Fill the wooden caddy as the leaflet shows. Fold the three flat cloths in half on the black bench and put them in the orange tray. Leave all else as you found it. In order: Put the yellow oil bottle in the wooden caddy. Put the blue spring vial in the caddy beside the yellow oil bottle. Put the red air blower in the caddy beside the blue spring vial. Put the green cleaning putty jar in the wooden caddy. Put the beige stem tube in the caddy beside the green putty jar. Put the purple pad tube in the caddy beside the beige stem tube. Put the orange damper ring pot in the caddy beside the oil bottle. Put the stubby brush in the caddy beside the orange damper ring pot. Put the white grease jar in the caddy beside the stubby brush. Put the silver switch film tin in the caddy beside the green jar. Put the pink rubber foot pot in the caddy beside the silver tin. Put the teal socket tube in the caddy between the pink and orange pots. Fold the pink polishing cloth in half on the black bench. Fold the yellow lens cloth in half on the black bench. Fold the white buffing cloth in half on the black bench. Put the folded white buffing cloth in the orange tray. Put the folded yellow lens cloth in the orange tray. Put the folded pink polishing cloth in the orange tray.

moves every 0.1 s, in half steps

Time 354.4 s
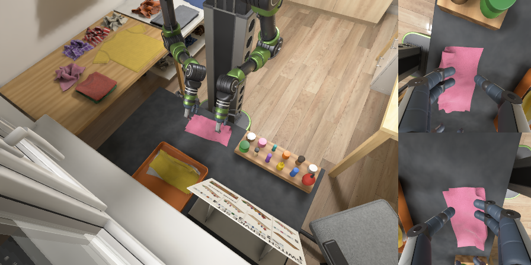C559 R478730417498600496547504588034t500474645i512525647m488525647e454690513 L515730396499600496461496408034t500526645i512475646m488475646e578678479

R538524549 L541522551499500504500
R528518535499498502500 L531516538
R518512522 L520510524
L510504513499500502500
L503502505
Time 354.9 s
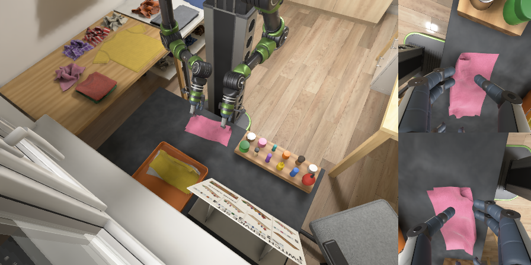C559 R484734424497600495545506589034t500474645i512525647m488525647e451689516 L520734403497600496461495408034t500526645i512475646m488475646e583671487

hold
hold
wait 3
L500502500
hold
hold
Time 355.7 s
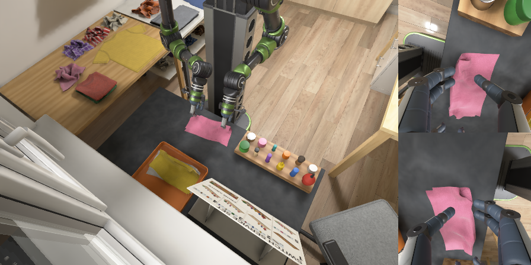C559 R484734424497600496545505589034t500474645i512525647m488525647e451689516 L521734403497600496461495408034t500526645i512475646m488475646e584671488

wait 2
R497502495t500508500i500495500m500495500 L497502495501500498500t500492500i500508500m500508500
R490506487501500498500t500511500 L494506488t500499500i500501500m500501500
R483510476t500507500i500495500m500495500 L491510480503500497500t500495498i500504499m500504499
R478514467504500498500t500505500i500495500m500495500 L487514471504500498500t500495500i500505500m500504500
R476516460504500498500i500495500m500495500 L485518467505500497500t500496500i500504500
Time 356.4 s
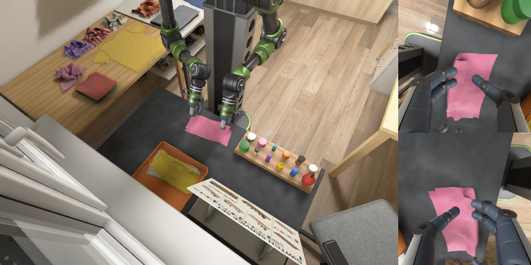C559 R482735421498600496545504589020t500483645i512519647m488519647e452690515 L520735400498600497461496408024t500521644i512479646m488480646e581674486

R473518457504500498500t500501500i500499500m500499500 L485520465505500497500i500504501
R473518457504500498500t500505499i500497499m500497499 L485522467t500497500i500504500m500504500
R473522460504500498500t500501500i500498500m500497500 L487526471504500498500t500496499i500503499m500502499
R478526467t500502499i500497499m500497499 L489530478t500498501i500503500m500502501
R483532473501500498500t500498500i500498500m500499500 L493534484t500498499i500503499m500502499
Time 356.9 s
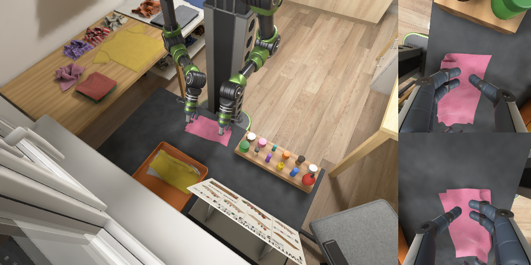C559 R477739413499600500545501589012t500486645i512515646m488515646e456690510 L517740394500600500461500408014t500516645i512485646m488485646e574678481

R488536483i500499500 L496534489t500494498i500506499m500506499
R490538490 L498534493t500499500i500501500m500501500
R494534495 L498528496t500497499i500502499m500502499
R495526496 L498522496t500503502i500497501m500498501
R497516497 L498512499m500498501
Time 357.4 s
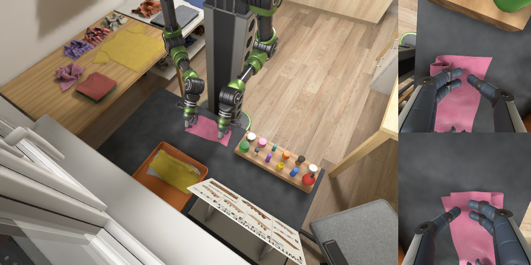C559 R475746411500600500545500589013t500484645i512514646m488515646e456690508 L516746393500600500461500408008t500513644i512488645m488488645e572680479

hold
hold
hold
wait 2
R502502501 L502502501
R502504501
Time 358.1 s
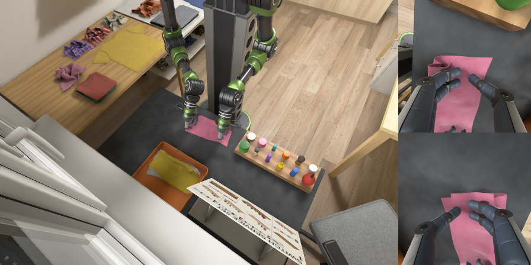C559 R475747410500600500545500589013t500484645i512514646m488515646e456690508 L516747392500600500461500408012t500515646i512486646m488486647e572680479

L500504500
R499504502
R499504502 L499502502
Rt500503499i500497499m500498499 L499502502
Rt500504499m500497499
hold
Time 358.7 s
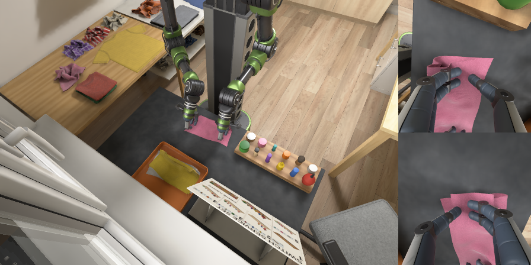C559 R475748410500600500545500589010t500486644i512513646m488513646e456690508 L516748392500600500461500408012t500515646i512486646m488486647e572680479

hold
Ri500498500
Rt500499500i500499500
Rm500500501
Rt500498501i500500501m500501501
Ri500501501
R500502500
Lt500501500
hold
L500502500i500499501m500499500
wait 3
R498502499
R498502496 L498502496
R496502492 L496502492
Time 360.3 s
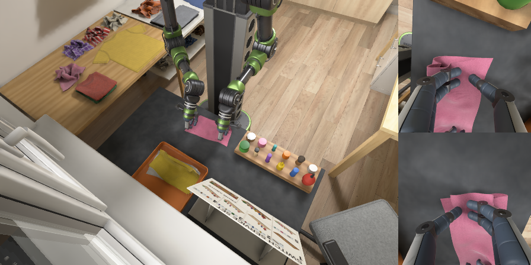C559 R475748410500600500545500589009t500487645i512513646m488513646e456690508 L516748392500600500461500408014t500516645i512485647m488485647e572680479

R495502491 L496502486
R493502489 L494502485
R494502488 L494502482
R494502488 L493502484
R494502488 L493502484i500503499
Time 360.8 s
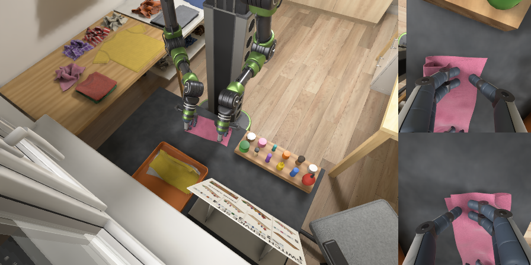C559 R474747408500600500545500589010t500487645i512514647m488513646e457690506 L515747390500600500461500408015t500516646i512483647m488485647e570681477

R494502488 L494502485
R493502489 L494502485i500504499
R495502491 L496500486
hold
Lm500501500
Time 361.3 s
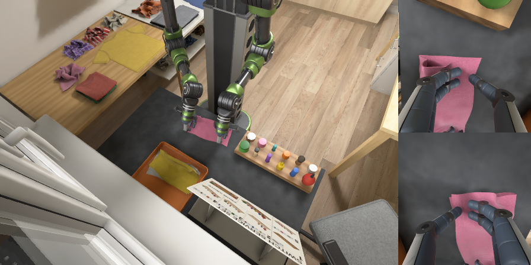C559 R474747407500600500545500589010t500487645i512514647m488513646e457690505 L514748387500600500461500408013t500516646i512486646m488485647e568682475

hold
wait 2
R500494500 L500492500
R502484501497500500500 L500482503498500499500
R503470505496500502500 L502468507
R505458509495500503500 L504460508497500500500i500499500
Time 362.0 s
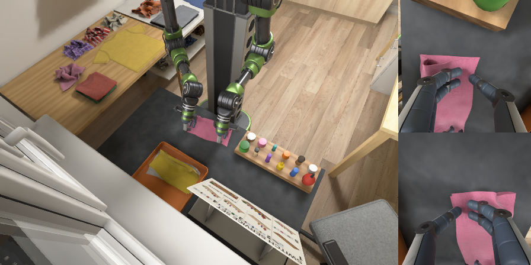C559 R474746406499600499545501589010t500486645i512513647m488513646e457690505 L514746387500600500461500408013t500516646i512487646m488486647e568682476

R505464509t500498500i500501500m500502500 L504466508
R504476508496500502500
Rm500501500
Ri500501500
hold
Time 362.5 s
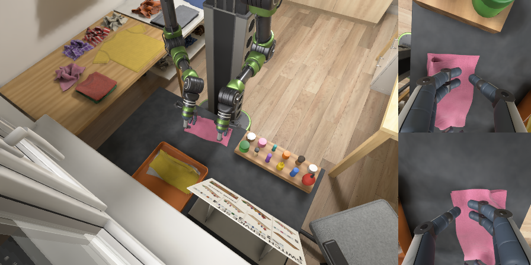C559 R474741407498600497545504589013t500484645i512514647m488514646e457690507 L515741388500600499461499408013t500516646i512486646m488486647e569681477

hold
R507488513t500491500i500509500m500509500 L504488514t500508500i500491500m500491500
R514478524t500490500i500511500m500511500 L508476525499502502500t500510500i500489500m500489500
R522470536 L514468537
R527470543i500505500 L517468542
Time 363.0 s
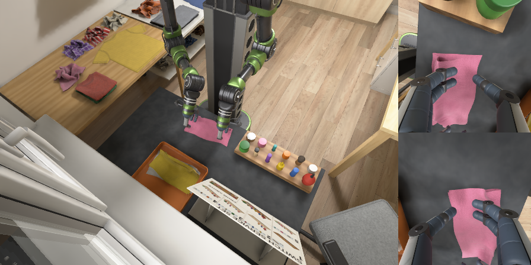C559 R476739410498600497545504589031t500476645i512523647m488523646e456690509 L516739390499600499461498408030t500525646i512477646m488477647e571680479

R529474547 L519472546500500500500
R529478547 L519480546
R529488547 L518490548
R529498547 L519500546
R529510547 L517512545
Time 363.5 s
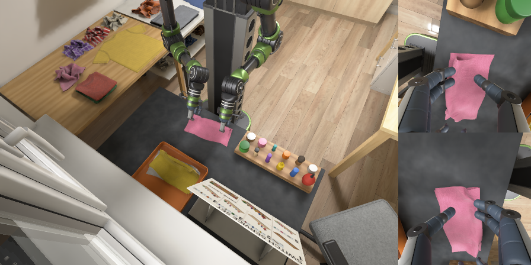C559 R481735418498600497545504589034t500474645i512525647m488525646e453690514 L519736399499600498461498408034t500526646i512475646m488475647e578675485

R526520544 L517522542
R521532538 L514532534
R516540528 L510540526
R509544518 L507544516
R505546509 L504542508
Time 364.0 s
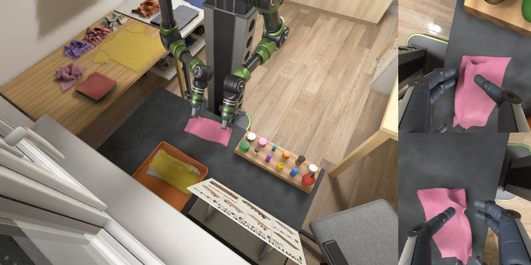C559 R485741425498600497545504589034t500474645i512525647m488525646e451689517 L522741405499600499461498408034t500526646i512475646m488475647e584671487

R502538504 L502536504
R500530503 L500528503
R502518501 L500518503
hold
R500504500 L500504500
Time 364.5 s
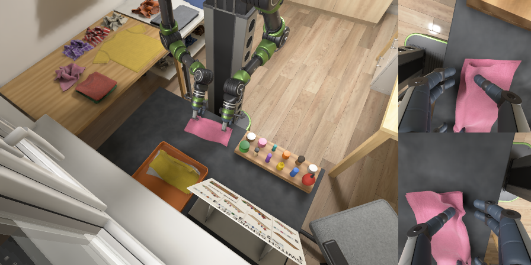C559 R486747426498600497545504589034t500474645i512525647m488525646e450689517 L522747406499600499461498408034t500526646i512475646m488475647e584672487

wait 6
R500500500
hold
hold
hold
R500502500 L499502502
R500504500 L499504502
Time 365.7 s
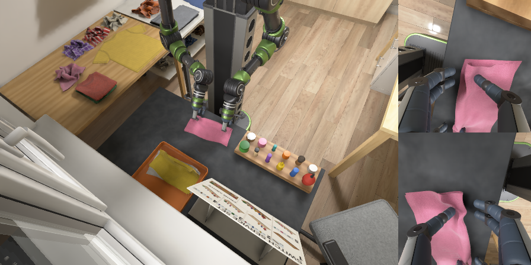C559 R486747425498600497545504589034t500474645i512525647m488525646e451689517 L522747406499600499461498408034t500526646i512475646m488475647e584672487

hold
L500504500
L500504500
R499502502 L500504500
R499504502
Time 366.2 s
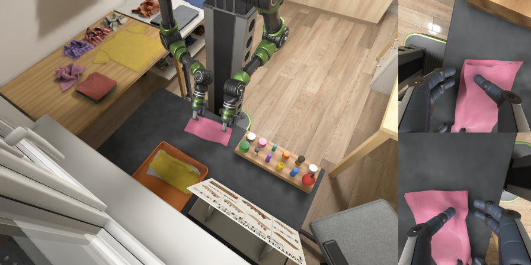C559 R486747425498600497545504589034t500474645i512525647m488525646e451689517 L522748406499600499461498408034t500526645i512475646m488475647e584672486

R499506502
hold
hold
hold
Lt500501500
L500502500
Rm500500501
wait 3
R498504499t500504500i500496500m500495500 L498504499t500496500i500505500m500505500
R497504495 L498502496
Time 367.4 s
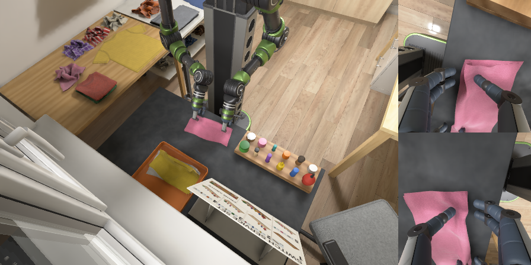C559 R486748425498600497545503589031t500476645i512524646m488525647e451689517 L522748406499600498461498408031t500525645i512477646m488476647e584672487

R495504493i500495500 L496502492t500496500
R495504491t500504500i500495500 L496502492t500495500i500505500m500505500
R495504491t500504500i500495500 L496502492i500505500m500505500
R495502491i500495500m500499499 L496502492t500496500m500505500
R495502491t500504500i500495500 L496502492t500496500i500505500m500505500
